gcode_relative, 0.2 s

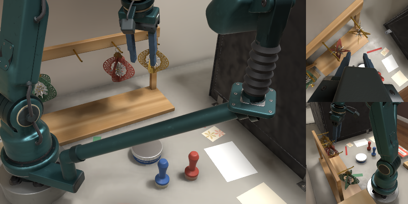R 279 -147 188, 22 0 -98, 1 -100 0, 39. Camera -378 -377 578, 76 24 -60, 31 -95 2

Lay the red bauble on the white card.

G91 G1 X-32.4 Y17.6 Z10.2 A0.0 B-5.9 C0.0 S41.0
